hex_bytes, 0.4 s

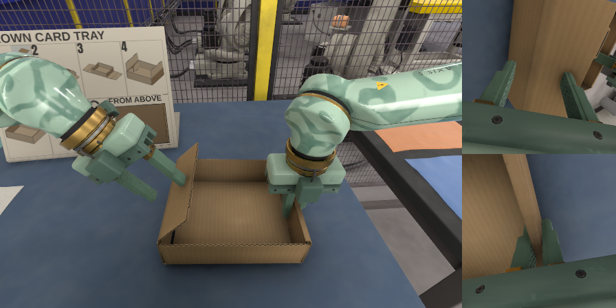R 113 354 260, -2 100 0, 100 2 3, 9. L -113 286 258, 57 82 2, 82 -57 1, 57. Base. Head -3 40. Camera 384, 0 64 77, 100 0 0

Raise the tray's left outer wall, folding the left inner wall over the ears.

800800800800800800F1B8098398C38757FE802788800800800800800
